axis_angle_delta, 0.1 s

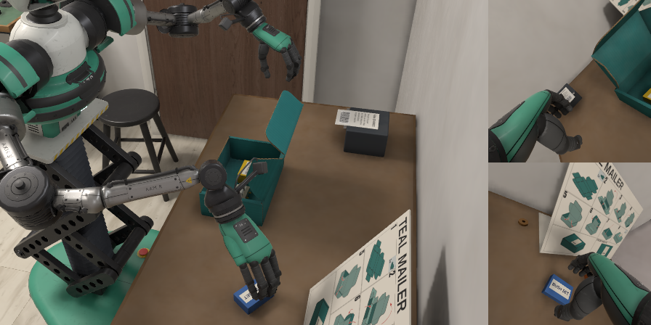R 664 -299 69, -1 -1 -100, 86 -50 0, 75, tips 15 2 124, 21 91 125, 4 91 126, -13 91 122, -27 93 108. L 539 270 186, 13 -3 -99, -98 17 -14, 50, tips 15 -14 125, 21 -80 125, 4 -80 125, -13 -80 122, -27 -82 109. Base. Camera 870 -901 861, -27 73 -63, 94 33 -2

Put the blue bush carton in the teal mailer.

right position: 0.0 0.0 -0.2; rotation: -0.11 -0.99 0.09 0.1; thumb: 0.0 0.0 0.0; index: 0.0 0.0 0.0; middle: 0.0 0.0 0.0; ring: 0.0 0.0 0.0; little: 0.0 0.0 0.0
left position: 0.0 0.0 0.0; gripper: 5.0; thumb: 0.0 0.0 -0.1; index: 0.0 0.0 0.0; middle: 0.0 0.0 0.0; ring: 0.0 0.0 0.0; little: -0.1 0.0 0.0
base: 0.0 0.0 0.0
